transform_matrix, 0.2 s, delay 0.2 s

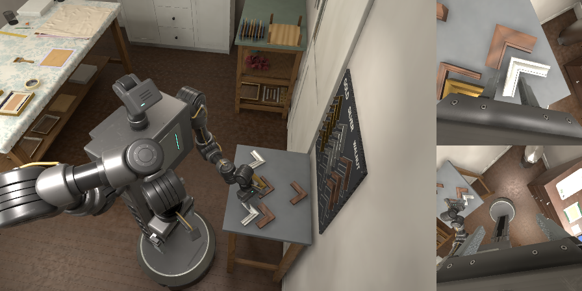R 392 -235 1476, 0 0 -100, 0 -100 0, 110. L 431 209 916, 31 -5 -95, -30 -95 -5, 41. Base. Camera 643 -410 2198, -34 52 -79, 84 54 -1
right matrix: 1.000 0.000 0.001 0.392 0.000 -1.000 0.001 -0.235 0.001 -0.001 -1.000 1.476; gripper: 0.110
left matrix: 0.900 -0.301 0.314 0.431 -0.301 -0.952 -0.048 0.209 0.314 -0.051 -0.948 0.916; gripper: 0.041
base: 0.000 0.000 0.000

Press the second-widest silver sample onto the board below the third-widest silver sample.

right matrix: 1.000 0.000 0.000 0.393 0.000 -1.000 0.000 -0.233 0.000 0.000 -1.000 1.476
left matrix: 0.918 -0.311 0.246 0.428 -0.299 -0.951 -0.084 0.201 0.260 0.004 -0.966 0.903
